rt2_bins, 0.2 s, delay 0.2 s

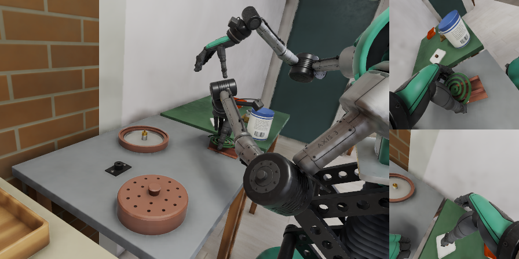R 579 -119 232, 0 1 -100, 100 0 0, 96, tips 15 -12 123, 21 106 124, 4 106 125, -13 107 122, -28 104 102. L 442 -26 32, 0 0 -100, -19 98 0, 92, tips 16 6 124, 21 -100 125, 4 -101 125, -13 -97 121, -27 -97 106. Camera 182 714 372, 42 -82 -38, -85 -50 15

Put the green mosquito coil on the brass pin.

0 128 128 128 128 128 128 0 128 128 128 128 128 128 128 128 128 128 128 128 128 128 128 128 128 135 128 128 128 50 128 128 128 128 128 128 128 128 128 128 128 128 128 128 128
